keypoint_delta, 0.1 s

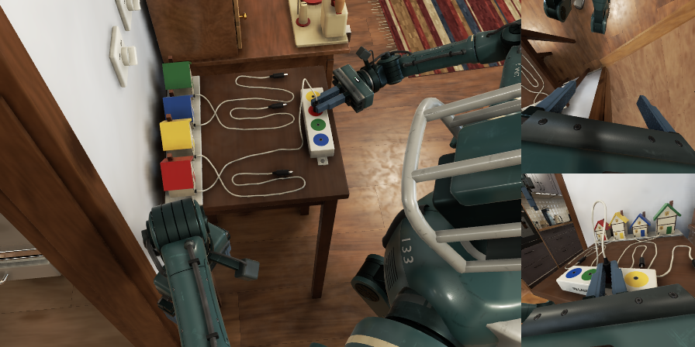R 97 960 797, -88 6 -46, -47 -1 88, 12. L -123 764 278, 0 100 0, -52 0 -85, 110. Base. Camera 1769, -4 84 53, 100 4 0

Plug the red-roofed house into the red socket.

R503513500494505510505506490 L500500501499500500499500500
